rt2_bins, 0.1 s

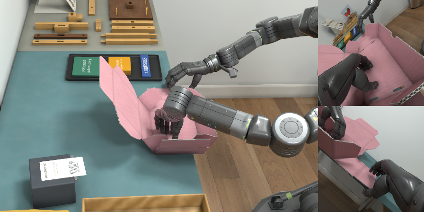R 552 -234 791, 56 14 -82, 79 20 57, 57, tips 16 11 125, 21 83 125, 4 83 125, -12 83 122, -27 85 109. L 616 47 798, 1 0 -100, -1 100 0, 47, tips 15 -16 125, 21 -77 125, 4 -78 125, -12 -78 122, -28 -80 109. Base. Camera 868 1265 1722, -14 -82 -55, -99 13 5

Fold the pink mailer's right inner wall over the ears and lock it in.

0 130 130 142 128 128 130 102 128 128 128 128 128 128 128 128 128 128 128 128 128 128 128 128 128 128 128 128 128 170 128 128 128 128 128 128 128 128 128 128 128 128 128 128 128 128 128 128
